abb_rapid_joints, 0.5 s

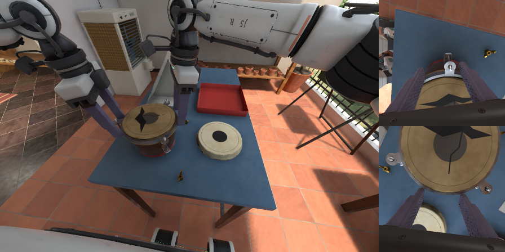R joints 108 -3 -93 63 -68 90 -45, 468 92 126, -5 12 -99, 93 37 0, 70. L joints 131 64 -116 115 -66 87 -20, 396 271 125, 4 -12 -99, 93 38 0, 70. Torso joints 215. Base. Head 8 46. Camera 149 11 405, 69 10 -72, 14 -99 0
T_ROB_R: MoveAbsJ [107.5,-3.0,-92.6,63.2,-67.5,89.6,-45.1], vmax, fine, tool0;
T_ROB_R: g_MoveTo 70.0;
T_ROB_L: MoveAbsJ [131.4,63.9,-115.6,115.1,-66.5,87.0,-20.0], vmax, fine, tool0;
T_ROB_L: g_MoveTo 70.1;
Set_torso [215.4];
Set_base [0.0,0.0,0.0];
Set_head [8.0,46.0];

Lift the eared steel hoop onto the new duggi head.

T_ROB_R: MoveAbsJ [108.6,-4.3,-91.6,61.6,-66.6,90.5,-45.1], vmax, fine, tool0;
T_ROB_R: g_MoveTo 69.8;
T_ROB_L: MoveAbsJ [132.0,62.6,-114.2,114.0,-64.8,87.6,-19.5], vmax, fine, tool0;
T_ROB_L: g_MoveTo 69.8;
Set_base [-0.2,0.0,0.0];
